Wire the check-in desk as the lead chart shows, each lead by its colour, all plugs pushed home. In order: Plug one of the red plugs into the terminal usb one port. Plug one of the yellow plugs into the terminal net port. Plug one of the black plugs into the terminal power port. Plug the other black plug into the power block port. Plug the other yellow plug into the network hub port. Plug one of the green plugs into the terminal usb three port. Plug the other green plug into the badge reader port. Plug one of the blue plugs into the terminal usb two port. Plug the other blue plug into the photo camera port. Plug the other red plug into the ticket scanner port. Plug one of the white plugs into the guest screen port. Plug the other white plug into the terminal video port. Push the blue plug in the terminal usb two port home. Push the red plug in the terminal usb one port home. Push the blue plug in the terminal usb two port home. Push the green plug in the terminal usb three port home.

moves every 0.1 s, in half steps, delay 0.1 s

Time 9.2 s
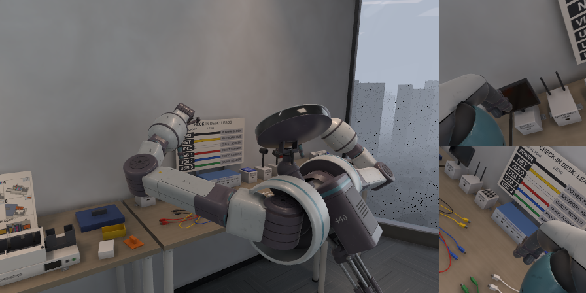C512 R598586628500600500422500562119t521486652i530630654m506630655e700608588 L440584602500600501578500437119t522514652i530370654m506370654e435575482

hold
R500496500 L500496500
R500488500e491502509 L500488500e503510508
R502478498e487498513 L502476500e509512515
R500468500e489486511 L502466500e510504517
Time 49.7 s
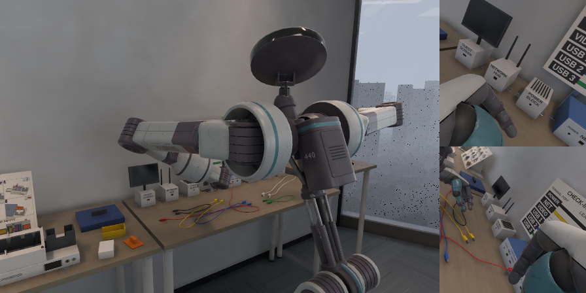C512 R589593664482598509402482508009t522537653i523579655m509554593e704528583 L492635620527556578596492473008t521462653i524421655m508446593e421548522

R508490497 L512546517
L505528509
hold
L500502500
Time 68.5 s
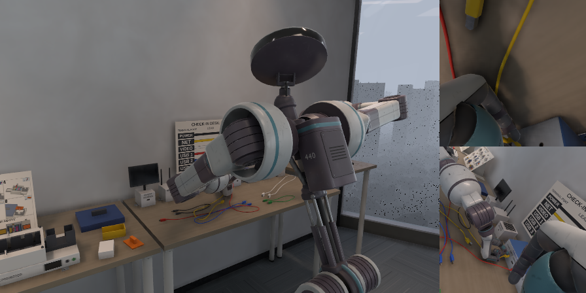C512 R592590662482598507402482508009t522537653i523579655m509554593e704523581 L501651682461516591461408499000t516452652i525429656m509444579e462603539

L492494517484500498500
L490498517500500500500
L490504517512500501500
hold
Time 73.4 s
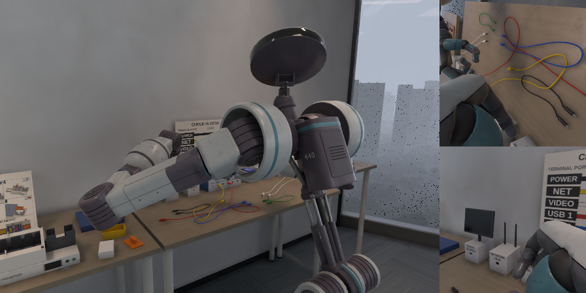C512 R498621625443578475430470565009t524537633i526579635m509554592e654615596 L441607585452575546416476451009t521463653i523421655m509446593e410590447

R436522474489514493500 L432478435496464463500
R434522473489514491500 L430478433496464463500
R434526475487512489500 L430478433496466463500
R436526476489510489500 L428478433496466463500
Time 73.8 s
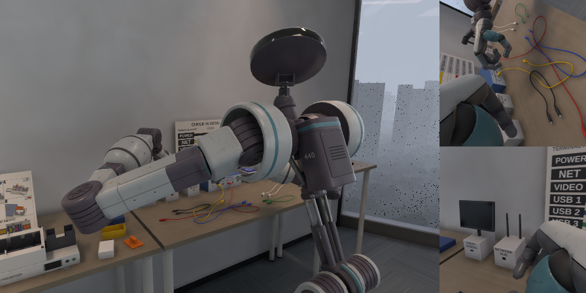C512 R486625620444579473435479573009t524537633i526579635m509554592e641624594 L428603572463587533426494433009t521463653i523421655m509446593e409584433

R436528476489510491500e422528494 L429480431496466463500
R436532476489510491500e424524492 L427480428496468463500
R438536476489510491500 L425480426495470465500
R440540476491508489500 L423478424495470467500e512400417
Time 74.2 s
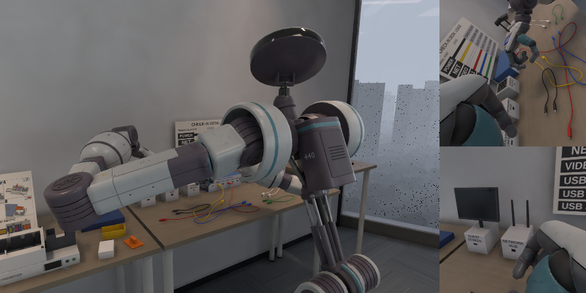C512 R472631614448580469440491579009t524537633i526579635m509554592e624630592 L414599556481595524446510416009t521463653i523421655m509446593e411571414

R446550476493506491500 L420478418497472472500e518386419
R452556479494504495500 L418476415496478478500e524378426
R467552485498502498500 L429480425497488486500
R481548490 L442482438
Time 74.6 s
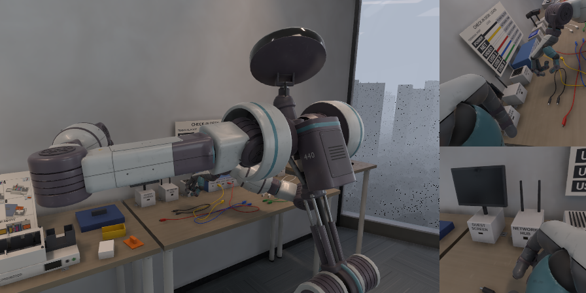C512 R460642609451581466443500582009t524537633i526579635m509554592e610635588 L398594538498598519467517407009t521463653i523421655m509446593e415547396

R490536497 L460488456
R494520499 L475492473
R498510500 L489498487
L496500496
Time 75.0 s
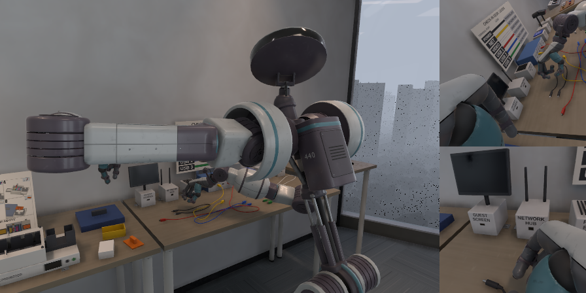C512 R457649608452581467443500582009t524537633i526579635m509554592e608637585 L388591528500598519469518407009t521463653i523421655m509446593e418531391

hold
hold
R492504501
R480510500
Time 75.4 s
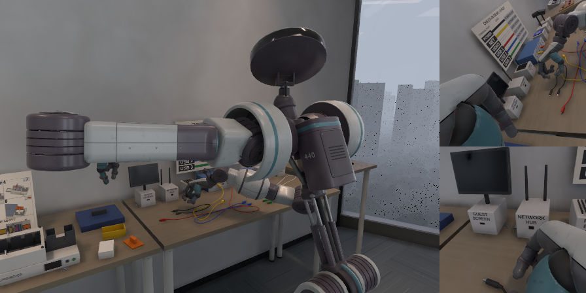C512 R456650608452581467443500582009t524537633i526579635m509554592e608638585 L388591528500598519469518407009t521463653i523421655m509446593e418531391

R464520498
R456530500500498500500
R464536498
R478534498
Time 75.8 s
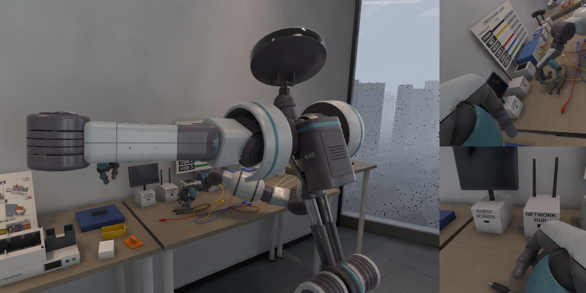C512 R448656608452581466442500582009t524537633i526579635m509554592e601639583 L388591528500598518469518407009t521463653i523421655m509446593e418531391

R490526497
R496516500
R498508500
hold
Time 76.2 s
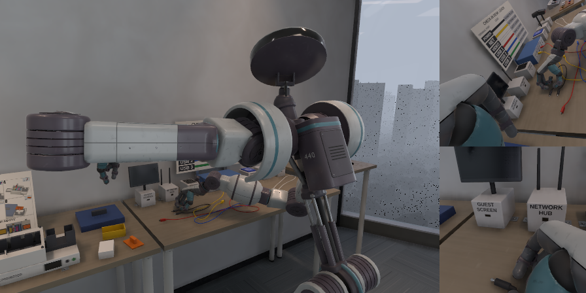C512 R447660607452581466442500582009t524537633i526579635m509554592e600640582 L388591528500598519469518407009t521463653i523421655m509446593e418531391

hold
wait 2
R500502500
R498506500
R498508500
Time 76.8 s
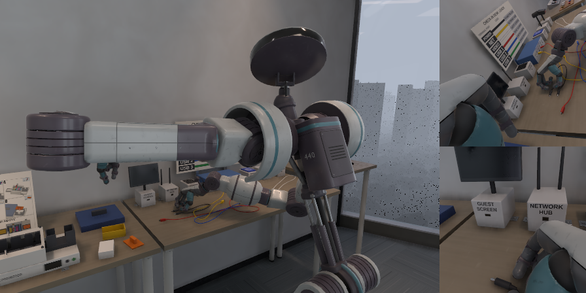C512 R447661607452581466443500582009t524537633i526579635m509554592e600640581 L388591528500598519469518407009t521463653i523421655m509446593e418531391

R500506500
R502506500e504498504
R500506500
R500508500
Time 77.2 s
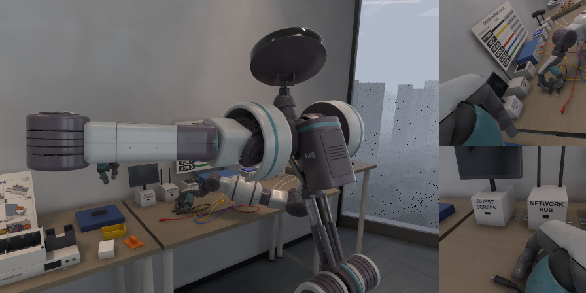C512 R447662607452581466443500582009t524537633i526579635m509554592e600640581 L388591528500598519469518407009t521463653i523421655m509446593e418531391

R500508500
R500500500
hold
Rt499499500
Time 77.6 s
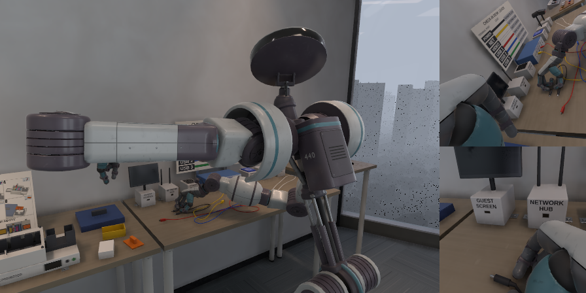C512 R447662607452581466443500582009t524538633i526579635m509554592e600640581 L388591528500598519469518407009t521463653i523421655m509446593e418531391

hold
hold
hold
hold
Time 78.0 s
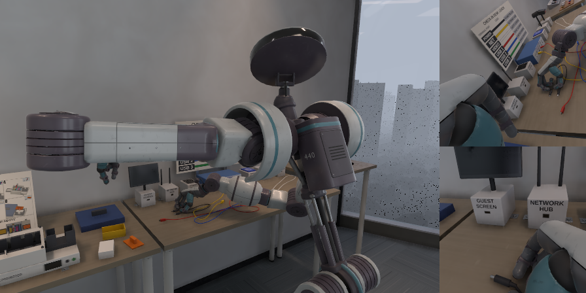C512 R447662607452581466443500582009t524537633i526579635m509554592e600640581 L388591528500598519469518407009t521463653i523421655m509446593e418531391

R500502500t500504500i501496500
Rt500505500i501495500
hold
R500504500i500495500
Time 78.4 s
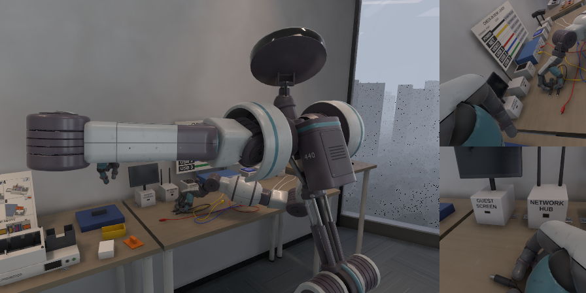C512 R447662607452581466443500582004t525540633i527575635m509554592e600640581 L388591528500598519469518407009t521463653i523421655m509446593e418531391

Rt499503500i500495500
Ri500495500
Rt499503500i500495500
Rt499504500i500495500
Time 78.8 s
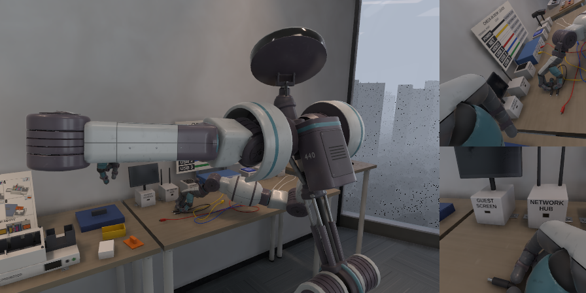C512 R447663607452581466443500582000t525543633i527569635m509554592e600640581 L388591528500598519469518407009t521463653i523421655m509446593e418531391

Rt499504500i500495500
Rt499505500i500501500
Rt499505500i500501500
Rt499505500
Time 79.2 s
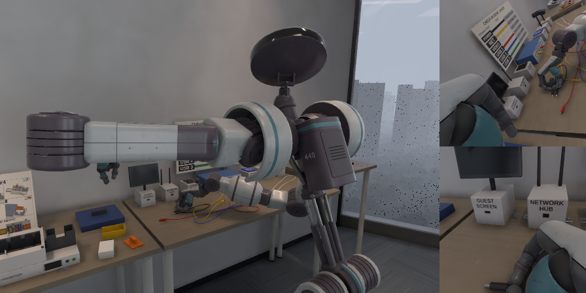C512 R447662607452581466443500582000t525545634i527567636m509554592e600640581 L388591528500598519469518407009t521463653i523421655m509446593e418531391

Rt499505500
Rt499502499
Rt500504498i501495498m500500499
Rt500504497m500500497
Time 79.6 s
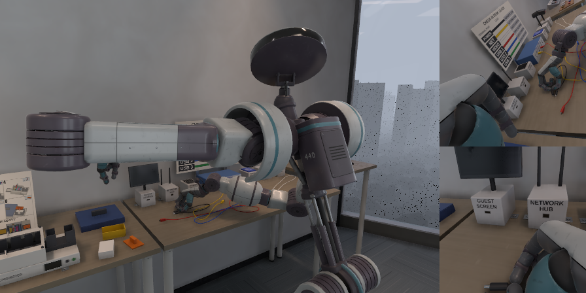C512 R447662607452581466443500582000t525548634i527568636m509554592e600640581 L388591528500598519469518407009t521463653i523421655m509446593e418531391

Rm500500496
hold
Ri501495497m500500497
Rt500506497m500500497
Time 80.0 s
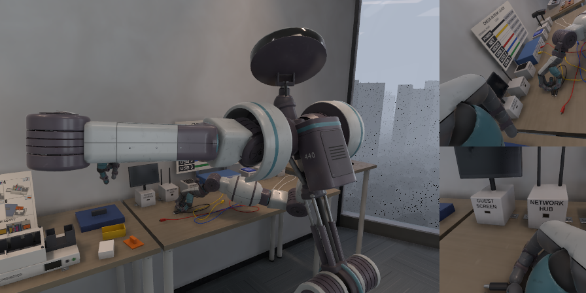C512 R447662607452581466443500582000t525547634i528567636m509554589e600640581 L388591528500598519469518407009t521463653i523421655m509446593e418531391

hold
Rt500507497i501494497m500500497
R500500500
R498496500t500508496i501493496m500500497
R498484502i501492496
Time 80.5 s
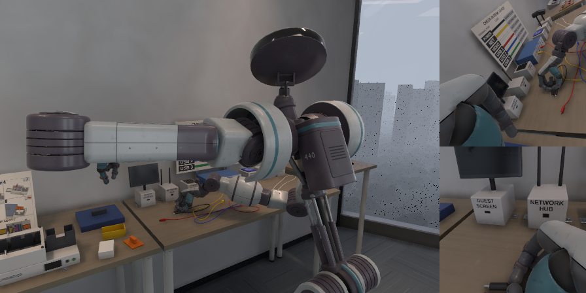C512 R447662607452581466443500582000t525547634i528567636m509554584e600640581 L388591528500598519469518407009t521463653i523421655m509446593e418531391

R498468502t500507496i501493496m500501497
R500456502498502498500t500505497i501495497m500501497
R502452504491506489500m500501497
R505452513484512480500
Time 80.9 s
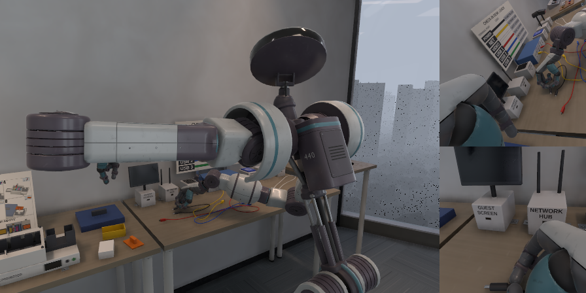C512 R447655607453581466444502583000t525547634i528567636m509555581e597638584 L388591528500598519469518407009t521463653i523421655m509446593e418531391

R510450521478516476500t500507497i501494497
R519454526473520473500i501493496m500500499
R531460535467522471500t501509496i502492496
R536468540465524470500t501510495i502491495e466464535
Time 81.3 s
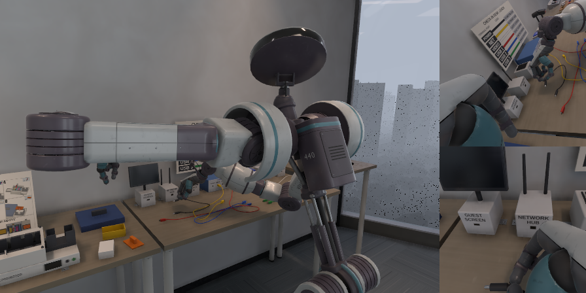C512 R449646611460582458455522587000t524547634i527567636m509556579e591634588 L388591528500598519469518407009t521463653i523421655m509446593e418531391

R542476544462526474500t501511494i502490494e477468530
R546484547460528478500t501511494i501489494
R548488547459528484500
R550494545461532490500
